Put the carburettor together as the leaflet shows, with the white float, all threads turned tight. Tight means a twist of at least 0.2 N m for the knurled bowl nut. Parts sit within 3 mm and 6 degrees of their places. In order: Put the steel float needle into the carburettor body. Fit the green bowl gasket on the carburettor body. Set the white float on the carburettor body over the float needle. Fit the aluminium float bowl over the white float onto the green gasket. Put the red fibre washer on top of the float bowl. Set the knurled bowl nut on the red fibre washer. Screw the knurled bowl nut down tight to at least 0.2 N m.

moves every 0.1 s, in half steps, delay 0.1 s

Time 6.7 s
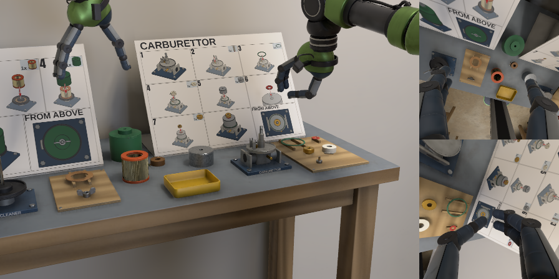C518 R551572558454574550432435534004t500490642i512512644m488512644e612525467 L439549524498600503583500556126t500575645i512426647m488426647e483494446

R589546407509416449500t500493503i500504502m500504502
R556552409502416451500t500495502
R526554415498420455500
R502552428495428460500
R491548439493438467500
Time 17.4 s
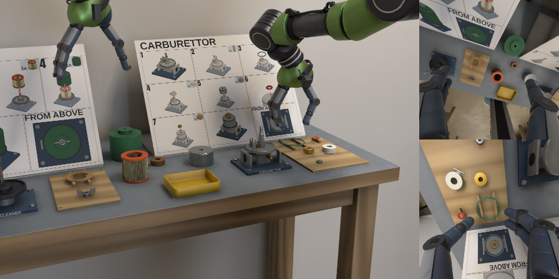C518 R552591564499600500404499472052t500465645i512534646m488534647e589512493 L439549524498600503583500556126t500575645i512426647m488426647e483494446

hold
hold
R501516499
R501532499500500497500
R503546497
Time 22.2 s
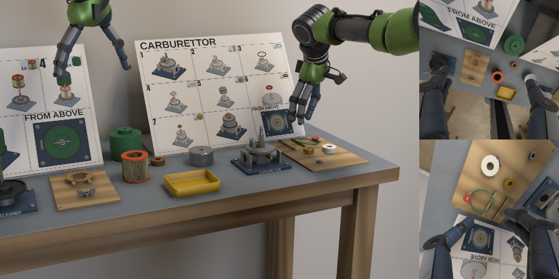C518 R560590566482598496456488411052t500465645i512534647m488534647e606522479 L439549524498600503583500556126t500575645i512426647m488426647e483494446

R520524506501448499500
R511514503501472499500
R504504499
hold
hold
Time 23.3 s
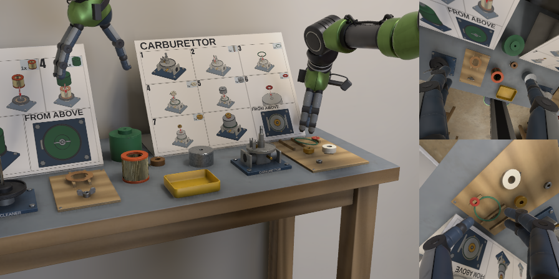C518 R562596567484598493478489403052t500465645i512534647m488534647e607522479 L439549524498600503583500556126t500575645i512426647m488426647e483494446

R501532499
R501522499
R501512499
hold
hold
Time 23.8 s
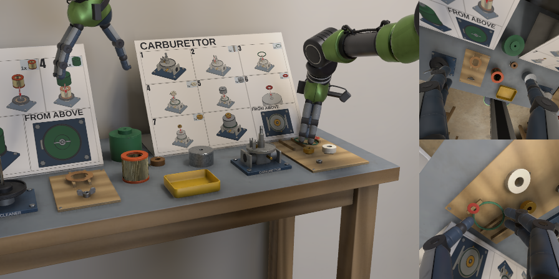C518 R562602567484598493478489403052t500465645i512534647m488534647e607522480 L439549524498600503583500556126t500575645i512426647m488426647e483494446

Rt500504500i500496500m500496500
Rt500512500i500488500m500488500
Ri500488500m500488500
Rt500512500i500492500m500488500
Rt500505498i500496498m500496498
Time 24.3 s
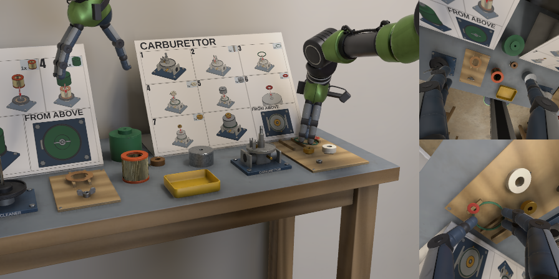C518 R562602567484598493478489403040t500471646i512529647m488529647e606521480 L439549524498600503583500556126t500575645i512426647m488426647e483494446

Rt500515495i500488496m500489496
Rt500524490i500481493m500481493
Rt500526490i500479493m500479493
hold
hold
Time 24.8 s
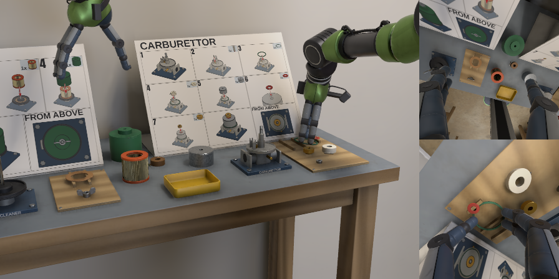C518 R562602567484598493478489403040t500471645i512529647m488529647e606521480 L439549524498600503583500556126t500575645i512426647m488426647e483494446

R494498494
R486492491
R480484489
R477472488
R471456479500496492500
R459440464500492483500
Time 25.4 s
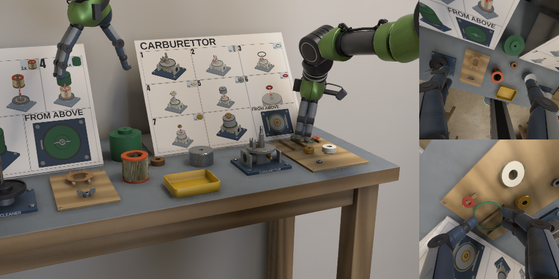C518 R559599566484598493478489403040t500471645i512529647m488529647e606522480 L439549524498600503583500556126t500575645i512426647m488426647e483494446

R441428446500488472500
R423422430502484465500
R412424419502480459500
R405430411503480458500
R402440409502480456500
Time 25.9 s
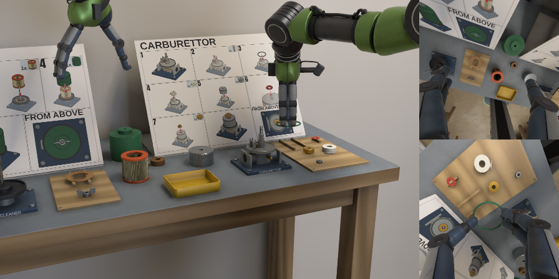C518 R546585553507600494486495401040t500471645i512529647m488529647e600521477 L439549524498600503583500556126t500575645i512426647m488426647e483494446

R400450407502480456500
R405466409502480456500
R413484417502480459500
R434508436500486469500
R458524457500490480500
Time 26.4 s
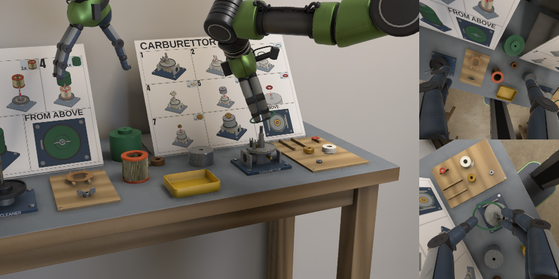C518 R527577535537593500500500400040t500471645i512529647m488529647e584516476 L439549524498600503583500556126t500575645i512426647m488426647e483494446

R480524477
hold
hold
hold
hold
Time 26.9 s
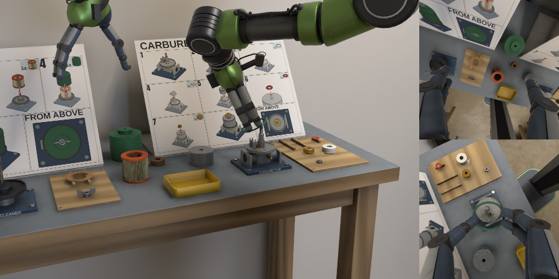C518 R523581531543590501503500400040t500471645i512529647m488529647e576512476 L439549524498600503583500556126t500575645i512426647m488426647e483494446

hold
R518504502501500516500
R535510505504500530500
R551514506507500541500
R552514508507500544500
R541518505505498534500
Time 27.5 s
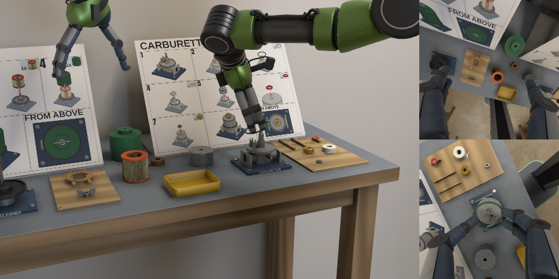C518 R526582532531595502502502400040t500471645i512529647m488529647e586518473 L439549524498600503583500556126t500575645i512426647m488426647e483494446

R525524503
R511520500
hold
hold
hold
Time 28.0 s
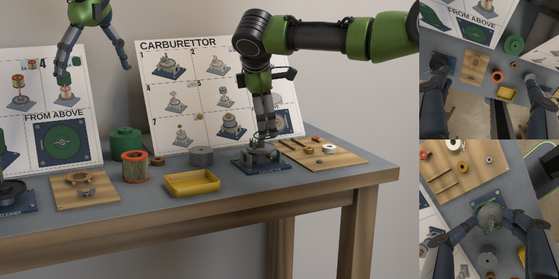C518 R531586533517599504503504400040t500471645i512529647m488529647e596522469 L439549524498600503583500556126t500575645i512426647m488426647e483494446

hold
hold
hold
R503506500
R501512501501502501500
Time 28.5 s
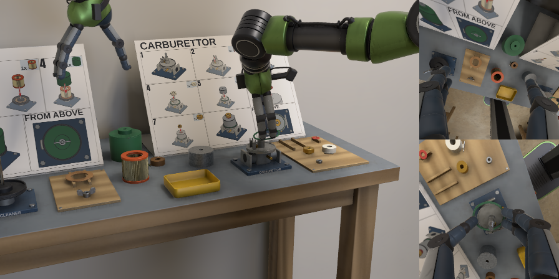C518 R531586533517599504503504400040t500471645i512529647m488529647e597522469 L439549524498600503583500556126t500575645i512426647m488426647e483494446

R503512500500502503500
R503508500500502506500
R506504500497500508500
R507502501496500510500
R507502501494500511500
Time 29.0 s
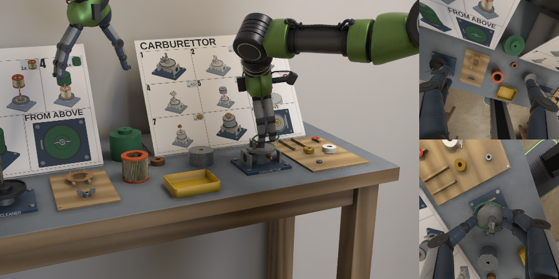C518 R531588533514599504502504400040t500471645i512529647m488529647e597522469 L439549524498600503583500556126t500575645i512426647m488426647e483494446

R507504501494500511500
R506502500497500511500
R506502500497500511500
R508502500496500510500
R507502501496500510500
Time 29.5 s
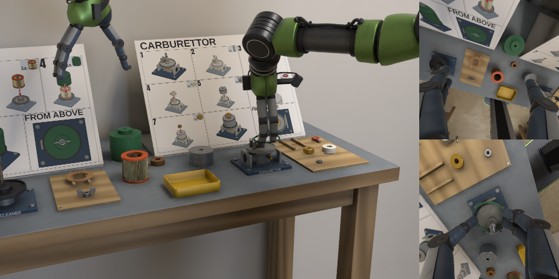C518 R532589533507600501502500400040t500471645i512529647m488529647e601523468 L439549524498600503583500556126t500575645i512426647m488426647e483494446

R506498500
R501492499
R496480499500500494500
R489468497500500486500
R473464496500500469500
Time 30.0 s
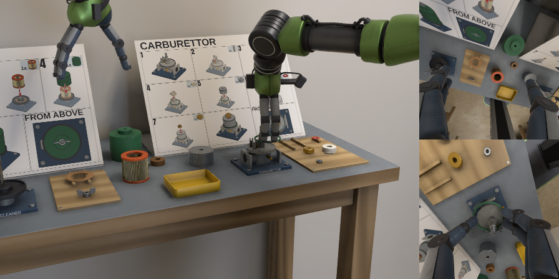C518 R532588534504600499502498400040t500471645i512529647m488529647e601523468 L439549524498600503583500556126t500575645i512426647m488426647e483494446

R460468491502498453500
R451472490503498443500
R449474488503498443500
R463478491503500458500
hold
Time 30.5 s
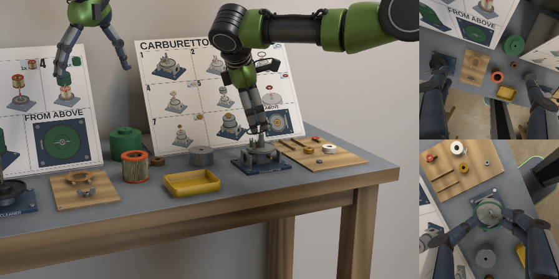C518 R526582532533595500503500400040t500471645i512529647m488529647e584517474 L439549524498600503583500556126t500575645i512426647m488426647e483494446

hold
R504496499
hold
hold
hold
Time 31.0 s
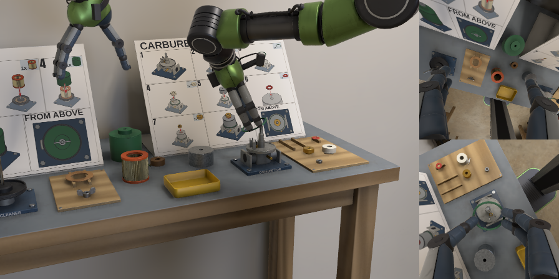C518 R523581532542591501502500400040t500471645i512529647m488529647e577513476 L439549524498600503583500556126t500575645i512426647m488426647e483494446

R508504500500506517500t500523491i500481494m500481494
R517510500501512533500t500519494i500484496m500484496
R528514500502518545500t500516495i500486496m500486496
R530514499502520551500t500514496i500488497m500488497
R530516499502520551500t500512497i500489497m500489497
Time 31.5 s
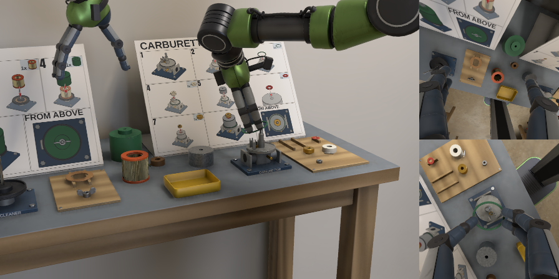C518 R524582532529596500497501400040t500471645i512529647m488529647e584517474 L439549524498600503583500556126t500575645i512426647m488426647e483494446

R525518500501520550500t500511497i500490497m500490497
R518526502501514535500i500491498m500491498
R511532500t500510498
R506536500m500492498
R504536499t500509498i500492498
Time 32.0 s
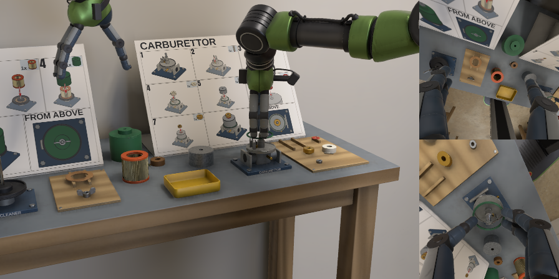C518 R528588532500600498485498401041t500471645i512529647m488529647e598522469 L439549524498600503583500556126t500575645i512426647m488426647e483494446

R504524499
hold
hold
R501500499
Rm500493498
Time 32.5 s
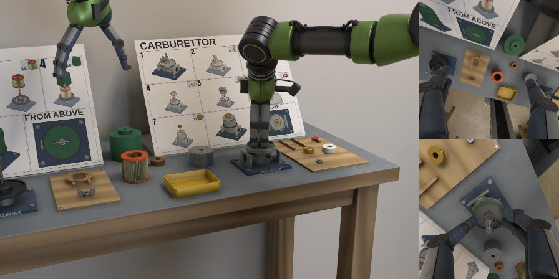C518 R529592532499600498485498401041t500471645i512529647m488529647e598522469 L439549524498600503583500556126t500575645i512426647m488426647e483494446

hold
R503500500
R504504499
R506506497t500507498i500493498
Rt500503499i500497499m500497499
Rt500499500i500500499m500501500
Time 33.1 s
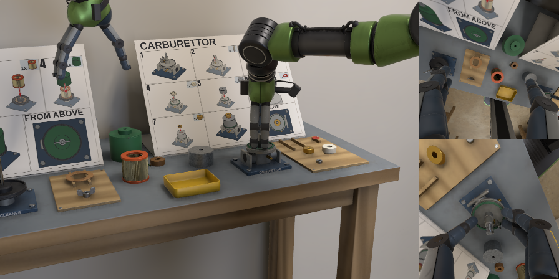C518 R529593532500600498485498401041t500471645i512529647m488529647e598522469 L439549524498600503583500556126t500575645i512426647m488426647e483494446

Rt500498500i500502500m500502500
Rt500497500
hold
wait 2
R503474500
R503450500501502501500t500502500i500498500m500498500
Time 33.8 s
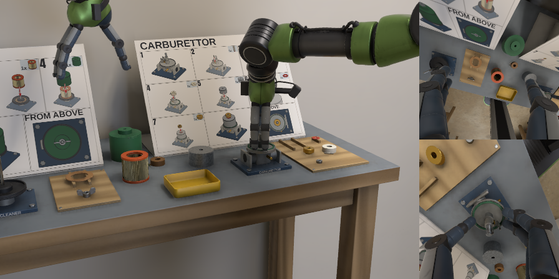C518 R529593532500600498485498401045t500468645i512530646m488530647e598522469 L439549524498600503583500556126t500575645i512426647m488426647e483494446

R504436504500506503500t500503500
R506438509499514507500
R507450518497524511500t500502500i500498500m500498500
R511462526497534517500t500500501i500499500m500499500
R514468534497544520500m500501500
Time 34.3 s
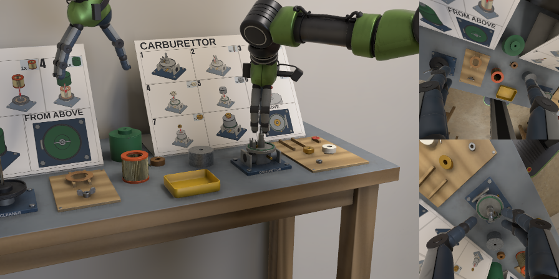C518 R529582533496600498479497402041t500471645i512529646m488528647e600523469 L439549524498600503583500556126t500575645i512426647m488426647e483494446

R517468540497554525500m500501500
R519464545495564530500
R524462550495574532500
R526462550493582535500
R529464550491588537500
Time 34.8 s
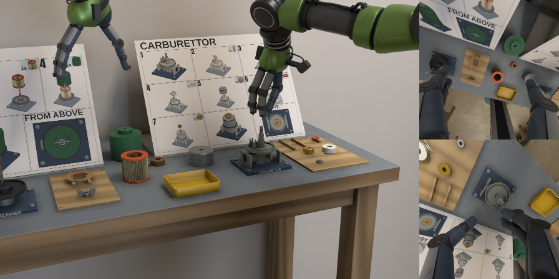C518 R532576542477597500445487418041t500470646i512528646m488529647e601523471 L439549524498600503583500556126t500575645i512426647m488426647e483494446

R531472543491592537500
R534480537490594535500
R535494527487594532500
R535504519484596532500
R538516510483596528500
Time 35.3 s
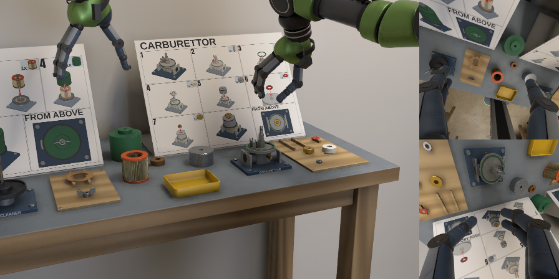C518 R537570551458589515412464468041t500470646i512528646m488529647e603523473 L439549524498600503583500556126t500575645i512426647m488426647e483494446

R540524503481596527500
R542532500481598524500
R542536498480598522500
R545534498479598518500
R545530498477598517500
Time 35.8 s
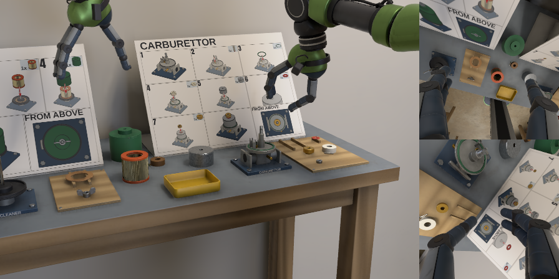C518 R545575553458584534422447534041t500470646i512528646m488529647e607524472 L439549524498600503583500556126t500575645i512426647m488426647e483494446

R545522498473598515500
R544516499472596514500
R544508499469596514500
R541502499466596514500
R541498499465596512500
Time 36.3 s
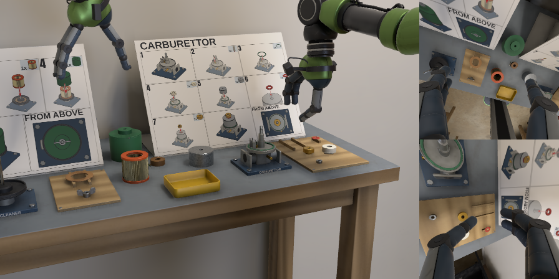C518 R554580553476588541470453583041t500470646i512528646m488529647e609524472 L439549524498600503583500556126t500575645i512426647m488426647e483494446

R541500499463594511500
R542504498462594510500
R545510498462592510500
R545518498463590508500
R545526498465586507500
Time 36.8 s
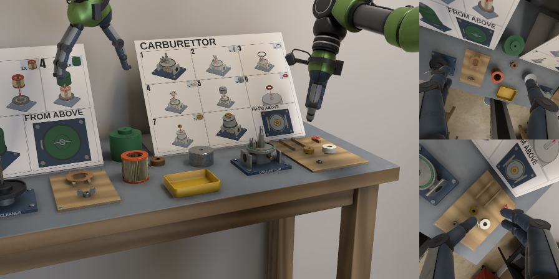C518 R563581553493596527535477591041t500470646i512528646m488529647e610523476 L439549524498600503583500556126t500575645i512426647m488426647e483494446

R541530496467578504500
R534532495472570503500
R528530495477558503500
R523528495482548501500
R517530495487534501500
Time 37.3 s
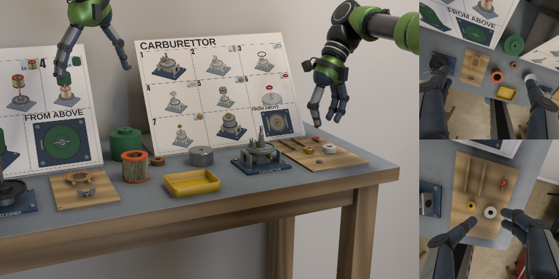C518 R571588552500600505580497559041t500470646i512528646m488529647e613523478 L439549524498600503583500556126t500575645i512426647m488426647e483494446

R511532494492522500500
R507526496496512501500
hold
hold
hold
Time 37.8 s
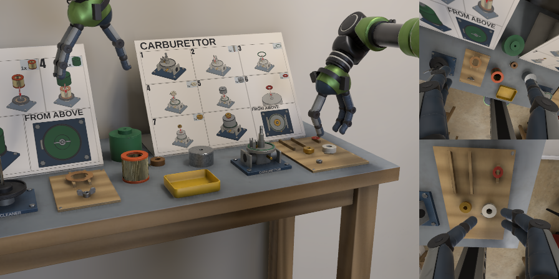C518 R573593552499600500588501548041t500470646i512528646m488529647e613523478 L439549524498600503583500556126t500575645i512426647m488426647e483494446

hold
R500514497501502499500
R501532496500504497500
R500546494
R501548496
R500538497
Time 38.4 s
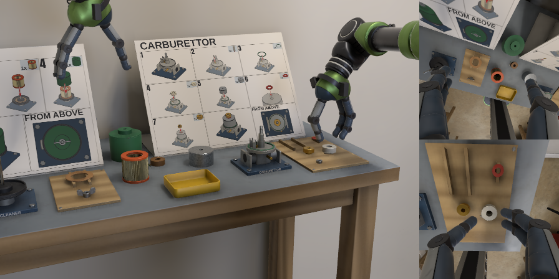C518 R573597552500600500589500546041t500470646i512528646m488529647e613523479 L439549524498600503583500556126t500575645i512426647m488426647e483494446

R501526499
R501514499
hold
hold
Rt500505499i500496500m500496500
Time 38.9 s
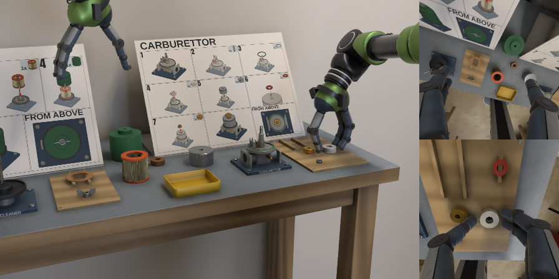C518 R573603551501600500589500546041t500470646i512528646m488529647e612522480 L439549524498600503583500556126t500575645i512426647m488426647e483494446

Rt500512499i500489500m500488500
Rt500504499i500498500m500498500
Rt500502500i500498500m500498500
Rt500502499i500498499m500498499
Rt500506499i500495499m500495499
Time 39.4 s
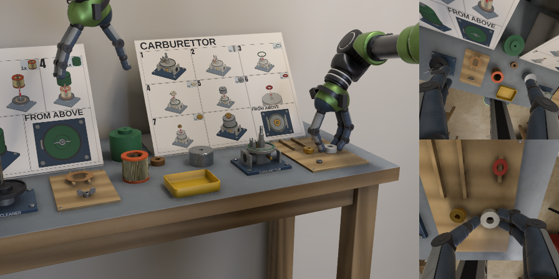C518 R573603551501600500589500546030t500476645i512523647m488524647e612522480 L439549524498600503583500556126t500575645i512426647m488426647e483494446

Ri500495499m500495499
Rt500505499
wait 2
R497484497
R492468494500504500500
R473448487500518500500
R452436477500534500500
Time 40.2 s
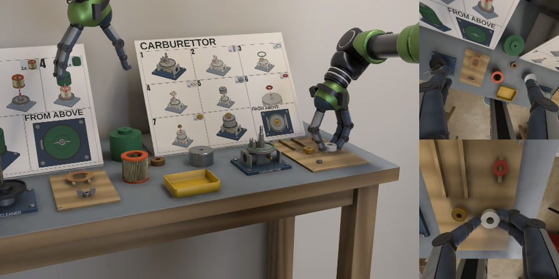C518 R572601551501600500589500546027t500478645i512522646m488522646e613522479 L439549524498600503583500556126t500575645i512426647m488426647e483494446

R427428468500550500500
R410426460500558500500
R399428454500562500500
R394432452501564501500
R390440451501566501500
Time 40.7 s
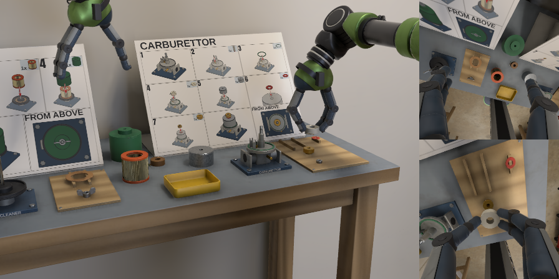C518 R558588545501600500599499515027t500478645i512522646m488522646e613524470 L439549524498600503583500556126t500575645i512426647m488426647e483494446

R390446451501568501500
R394456452500566503500
R401470457500562503500
R421492465500548503500
R444510474500532500500
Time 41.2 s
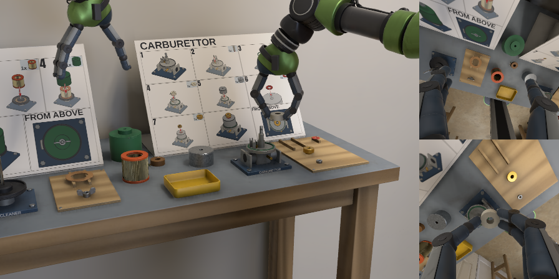C518 R536577535501600500595499469027t500478645i512522646m488522646e610525466 L439549524498600503583500556126t500575645i512426647m488426647e483494446

R470514484500518500500
hold
hold
hold
hold
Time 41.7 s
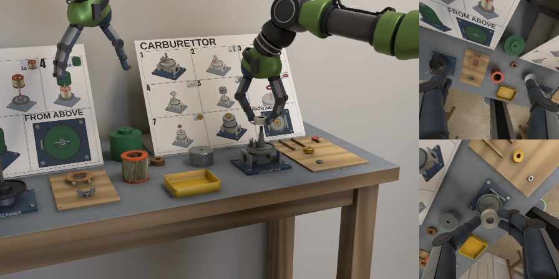C518 R529579532501600500590499455027t500478645i512522646m488522646e608525466 L439549524498600503583500556126t500575645i512426647m488426647e483494446

hold
R503512500
R503524503
R503532503
R503530500
R501520499
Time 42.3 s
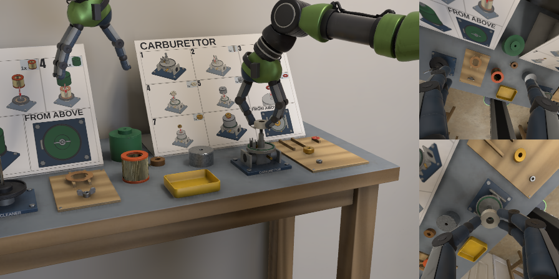C518 R529582533501600500590499455027t500478645i512522646m488522646e608525466 L439549524498600503583500556126t500575645i512426647m488426647e483494446

R501510499
hold
R501500499
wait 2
R501502499
R501504499
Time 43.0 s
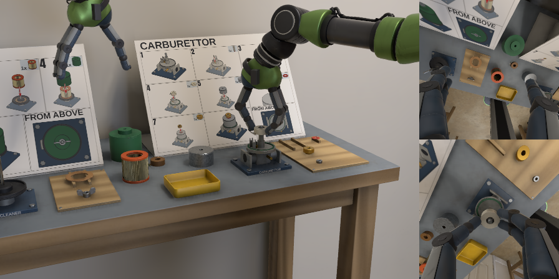C518 R529585533501600500590499456027t500478645i512522646m488522646e608525466 L439549524498600503583500556126t500575645i512426647m488426647e483494446

R501508499
R501510499
R501512499
R501512499
R501512499
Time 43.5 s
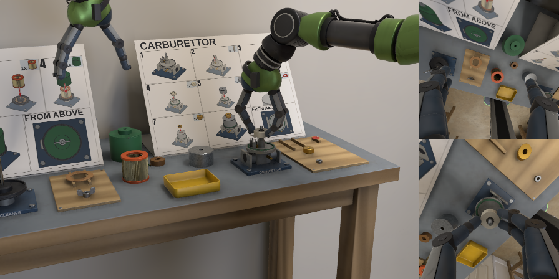C518 R529587533501600500590499456027t500478645i512522646m488522646e608525466 L439549524498600503583500556126t500575645i512426647m488426647e483494446

R501512499
R501508499
hold
hold
hold
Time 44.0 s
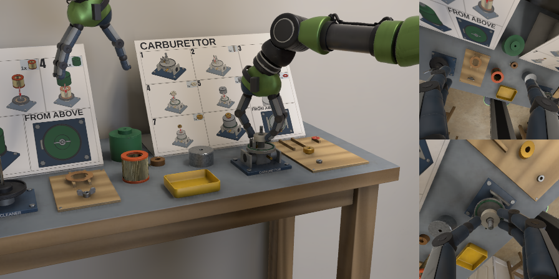C518 R529589533501600500590499456027t500478645i512522646m488522646e607525466 L439549524498600503583500556126t500575645i512426647m488426647e483494446

Rt500502500i500498500m500498500
Rt500501500i500499500m500499500
Rt500499500i500501500m500501500
Rt500498500i500503500m500503500
Ri500502500
hold
Rt500499500
Rt500499500
Rt500499500
Rt500499500
Ri500501500
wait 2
R501472499
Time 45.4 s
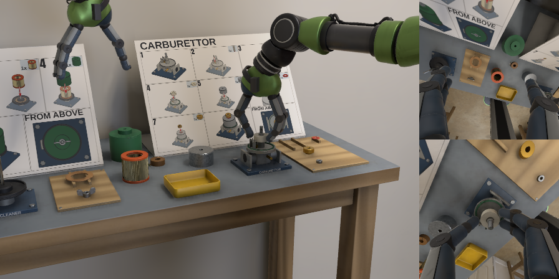C518 R529589533501600500590499456034t500474646i512525647m488525647e608525466 L439549524498600503583500556126t500575645i512426647m488426647e483494446

R501446499501498501500t500496500i500504500m500503500
R496428499506488503500t500488500i500512500m500512500
R487432498510476504500t500482500i500518500m500518500
R473448501521454507500
R460466502530438510500
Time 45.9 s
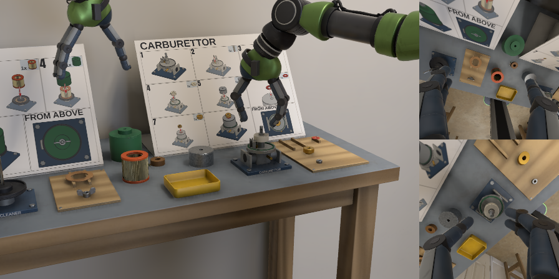C518 R527579533499600503593502463060t500461646i512538647m488538647e608525466 L439549524498600503583500556126t500575645i512426647m488426647e483494446

R450484504535424513500
R445498504537420514500
R443508505538418516500
R442514507539418517500
R443520508539418517500
